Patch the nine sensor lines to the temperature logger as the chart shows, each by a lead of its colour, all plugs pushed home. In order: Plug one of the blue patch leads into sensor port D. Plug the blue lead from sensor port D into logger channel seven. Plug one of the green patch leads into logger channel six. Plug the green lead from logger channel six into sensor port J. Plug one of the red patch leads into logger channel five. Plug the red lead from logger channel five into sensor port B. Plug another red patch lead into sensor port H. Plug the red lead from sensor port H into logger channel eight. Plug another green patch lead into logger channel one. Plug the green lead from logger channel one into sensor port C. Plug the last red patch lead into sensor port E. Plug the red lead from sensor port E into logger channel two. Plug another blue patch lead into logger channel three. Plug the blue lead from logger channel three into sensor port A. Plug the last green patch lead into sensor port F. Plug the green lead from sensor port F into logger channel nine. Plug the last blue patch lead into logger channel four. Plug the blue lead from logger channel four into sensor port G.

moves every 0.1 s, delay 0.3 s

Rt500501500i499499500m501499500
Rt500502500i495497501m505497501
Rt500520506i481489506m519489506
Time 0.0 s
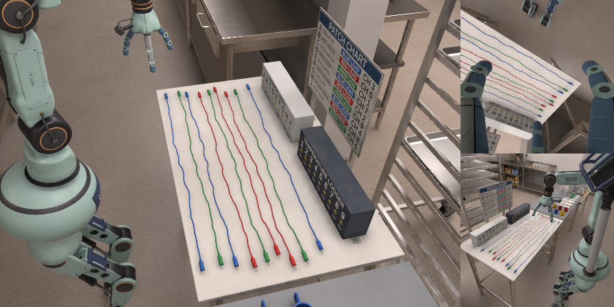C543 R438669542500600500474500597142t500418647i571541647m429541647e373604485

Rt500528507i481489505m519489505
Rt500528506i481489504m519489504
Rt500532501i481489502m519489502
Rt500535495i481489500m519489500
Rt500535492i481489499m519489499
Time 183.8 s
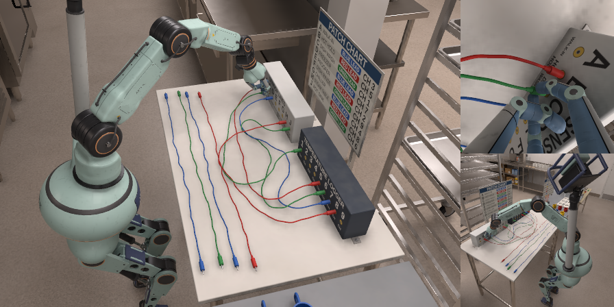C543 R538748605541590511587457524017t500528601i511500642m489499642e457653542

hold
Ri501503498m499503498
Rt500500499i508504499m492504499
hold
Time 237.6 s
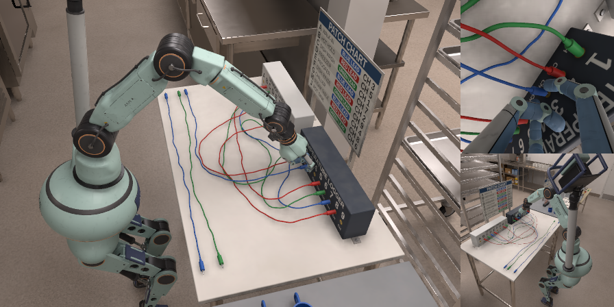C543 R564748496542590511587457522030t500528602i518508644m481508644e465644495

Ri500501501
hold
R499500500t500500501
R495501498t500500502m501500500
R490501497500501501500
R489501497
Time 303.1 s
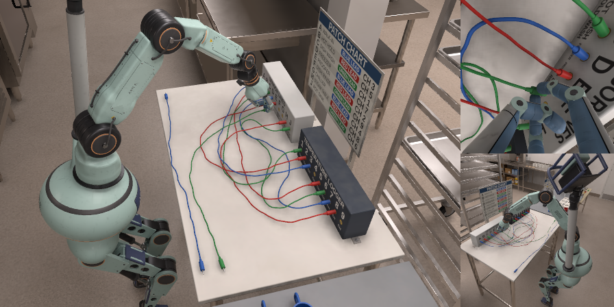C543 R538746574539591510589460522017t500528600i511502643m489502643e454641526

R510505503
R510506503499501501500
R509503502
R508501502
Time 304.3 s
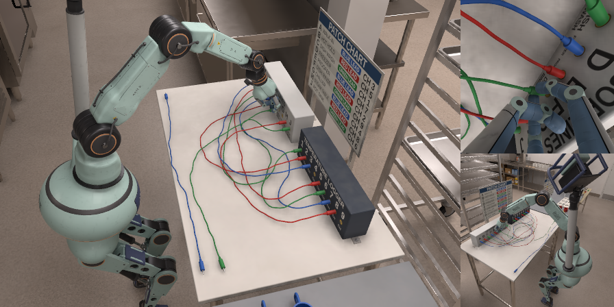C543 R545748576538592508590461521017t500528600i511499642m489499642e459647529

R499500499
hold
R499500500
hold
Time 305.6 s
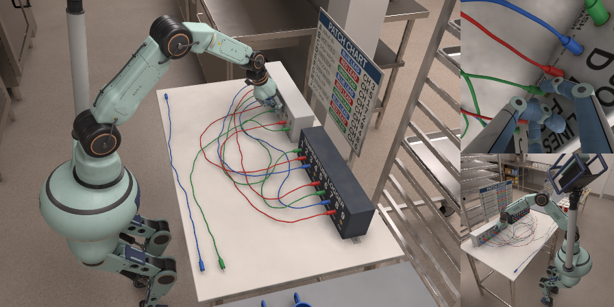C543 R546748576538592508590461521029t500528601i519505641m481505641e459647529

Ri498501502m502501502
hold
hold
R494502498501500499500
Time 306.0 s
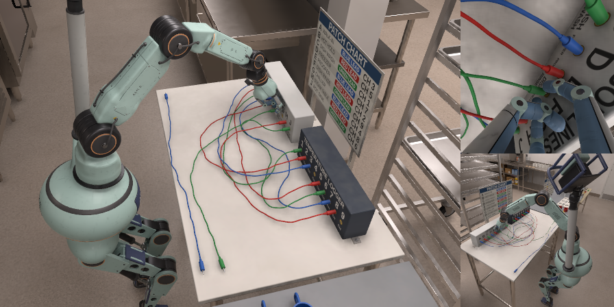C543 R546748576538592508590461521028t500528600i517509646m483509646e459647529

R488503497501499498500t500500501
R486503497501499497500t500500502
R489502497
R494502498
hold
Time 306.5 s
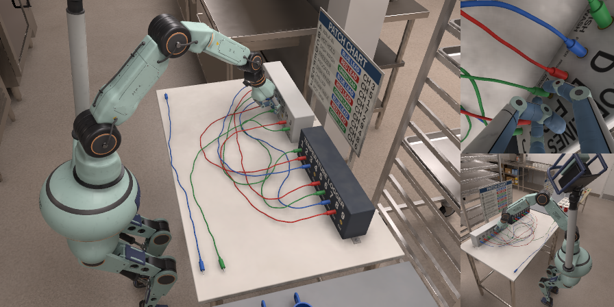C543 R542749575540591509589459521029t500528601i517509646m483510646e457644527

hold
hold
Ri492496501m508496501
hold
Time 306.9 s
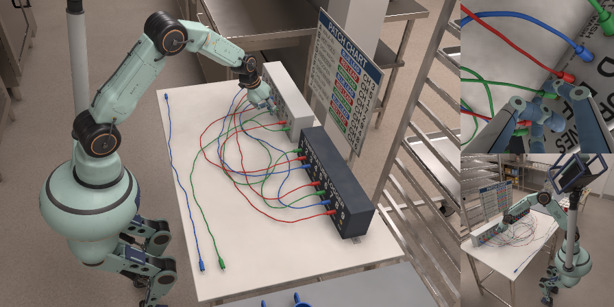C543 R540750574541591510588458521029t500528602i517509646m483510646e456643527

Ri492495500m508495500
Ri492495498m508495498
Ri489494497m511494497
Ri488495496m511496497
R500500500i486496495m513496496
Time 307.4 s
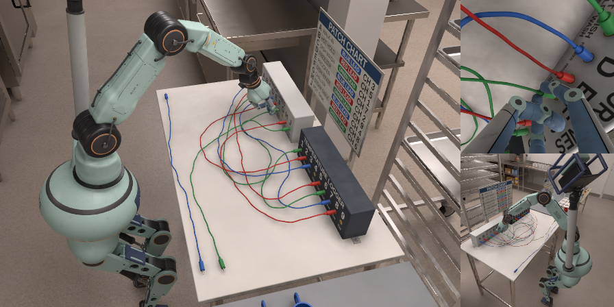C543 R540750574541591510588458521020t500528602i511505648m488506648e456643527

Ri485497493m515497493
Rt500500499i485499492m516499492
hold
hold
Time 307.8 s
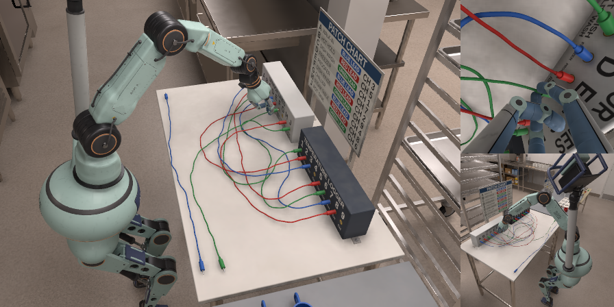C543 R540749574541591510588458521015t500528602i508503648m491503649e456643527

hold
R501499500
R502498501
R504497501
R506498502
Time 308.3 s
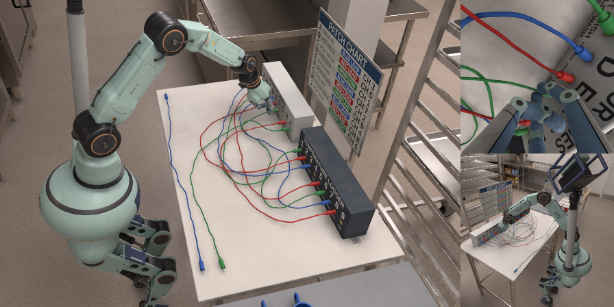C543 R540749574541591510588458521015t500528601i509503648m492503648e456643527

R508498502
R509499502
R508500502t500500499i497508500m502508500
R508500502i495514500m504514500
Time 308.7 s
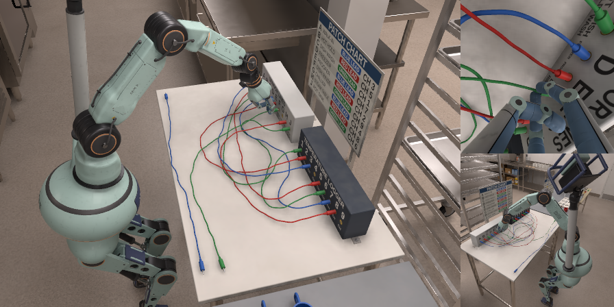C543 R541749575541591510588458521014t500528601i509500647m492500647e457644527

R508500502i497515500m502515500
Ri497515501m502516500
Ri497515501m503515500
Rt500500501i496515503m504515502
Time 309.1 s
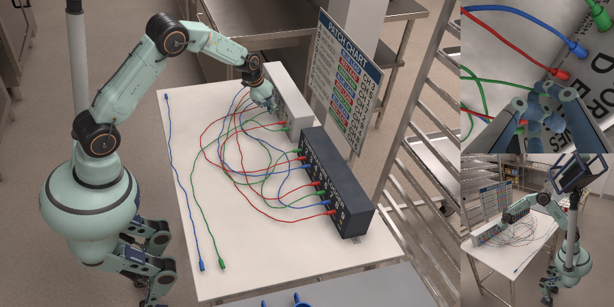C543 R543748575540591509588459522015t500528600i509499646m491499646e457645528

Ri508504499m492504499
Rt500500502
R506499501i509503499m491503499
R502501500500500499500i508504499m491505499
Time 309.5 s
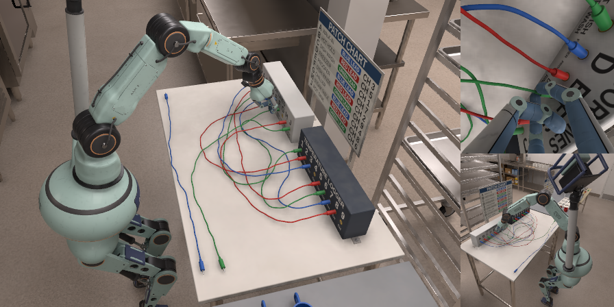C543 R543749575540591509589459522016t500528601i509502646m490502645e458645528

Rt500500498i504505501m497504501
Ri500504502m501503502
Rm503502503
Rm503501502
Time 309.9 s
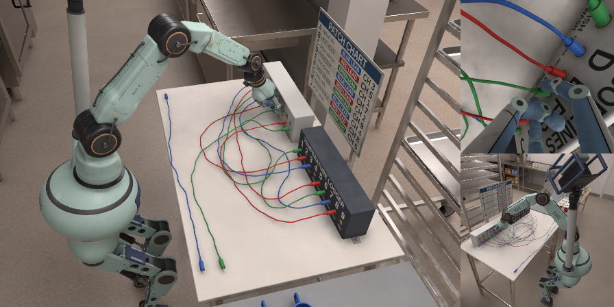C543 R545748575541590510588457521029t500528603i518506644m480507644e458645528

Ri498500501
Rt500500501
Rm501500500
Rt500500502
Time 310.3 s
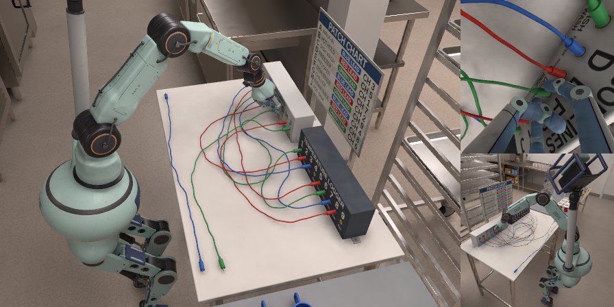C543 R545748575542590510588457521029t500528600i517509646m482510647e458645528

hold
R499498500
R494492499500501500500
R489485496500504500500
R483481487500507500500
R481482476500509501500
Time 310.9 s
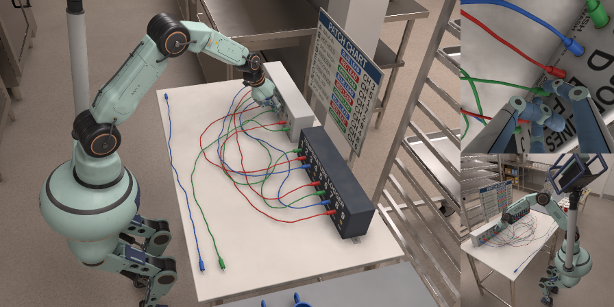C543 R544747575542590509588457521028t500528602i516509647m483510647e457644527

R482488462500512501500
R484497453500513500500
R486502450500512500500
R486502449500512501500
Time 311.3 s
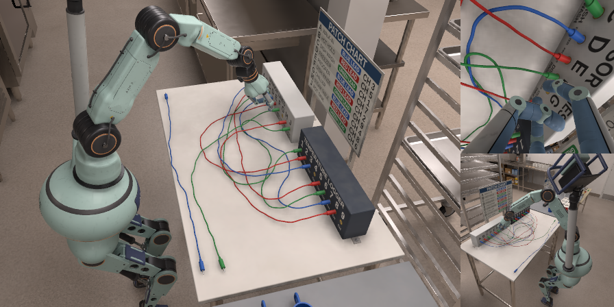C543 R536740564542590504590457508028t500528603i516509647m483510647e449635521

R486501449499513501500
R486501449499513501500
R486502449499513500500
R486502449499513500500
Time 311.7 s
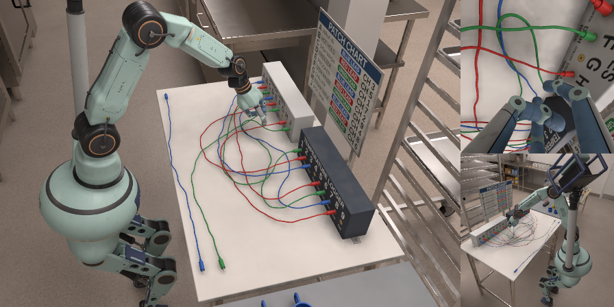C543 R529740542542591497590457491028t500528602i516509647m483510647e442629513

R486501449499513501500
R486501449500513501500
R486502449500513500500
R486501450499513500500
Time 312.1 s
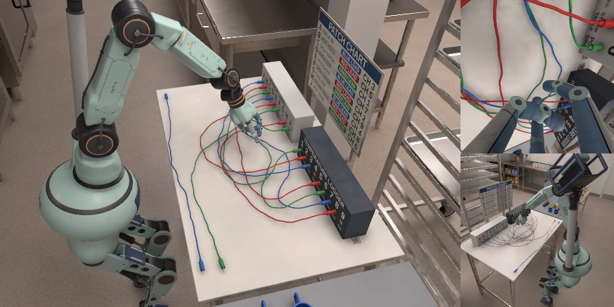C543 R523741519541591488587458474028t500528602i516509647m483510647e437625506

R486501449499513500500
R487501449499513501500
R487501449499513501500
R487501449499512500500
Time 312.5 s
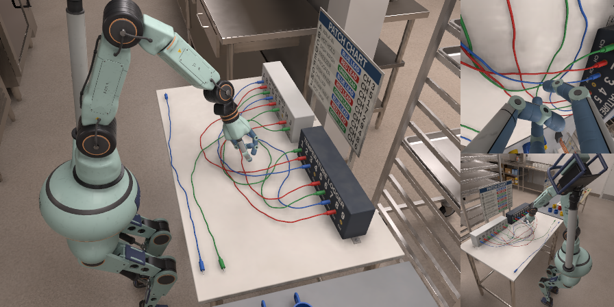C543 R516742496538591481580458457028t500528602i516509647m483510647e432623501

R486501450499512500500
R486501450499513500500
R487501449499513500500
R487501449499513501500
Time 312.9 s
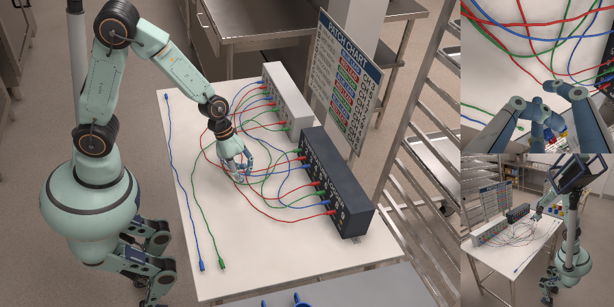C543 R510742474533591474571458443028t500528602i516509647m483510647e430622497

R487501448499513501500
R487501448499513500500
R487501448500513500500
R487501449500512500500
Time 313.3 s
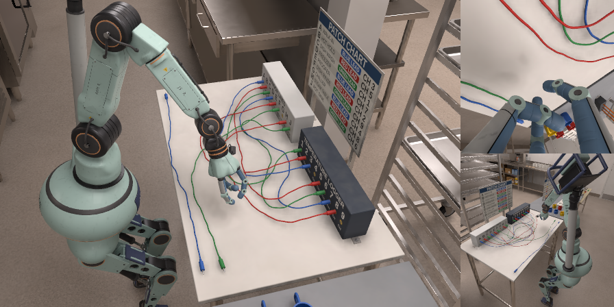C543 R503743451527591468559458430028t500528603i516509647m483510647e431622493

R486502448499513501500
R488504450499513501500
R492513458499512500500
R496522470499510500500
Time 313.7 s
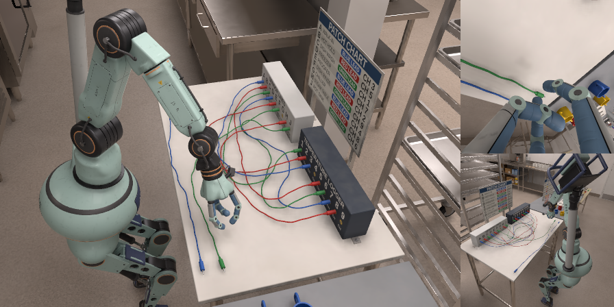C543 R497744429520591464544459420028t500528602i516509647m483510647e435624487

R500522481499507500500
R502517491499504500500
R502510497499502500500
hold
